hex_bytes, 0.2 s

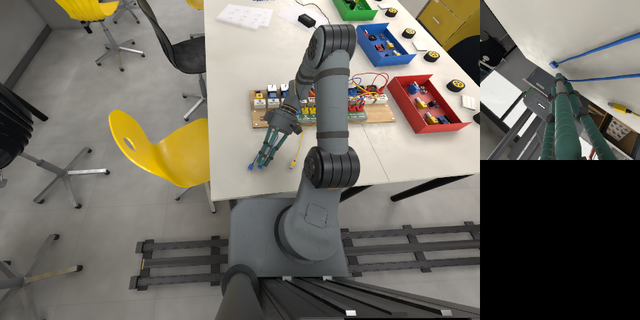R 88 661 329, -43 54 -72, 27 84 47, 20. Base. Head 0 63. Camera 699, 0 89 45, 100 0 0

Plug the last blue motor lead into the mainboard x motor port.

7DE72E73C6B48AB887FF0800800800800800
